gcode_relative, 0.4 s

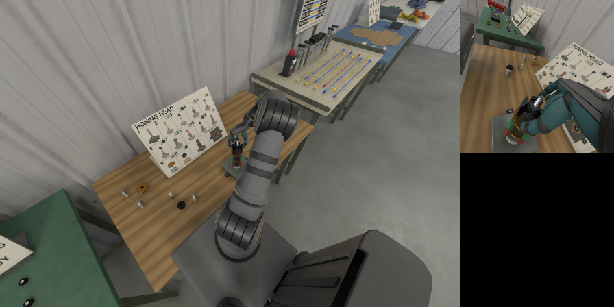R 312 -268 172, -24 24 -94, 72 70 0, 32, tips 12 8 104, 12 68 105, 6 38 53. Base. Camera -9 104 760, 42 -43 -80, -72 -70 0

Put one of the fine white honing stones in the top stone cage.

G91 G1 X0.0 Y0.0 Z0.0 A0.0 B0.0 C0.0 S45.2
M100 (thumb) 0.9 -6.5 0.0
M100 (index) 0.0 9.2 0.0
M100 (middle) 0.0 0.0 6.1
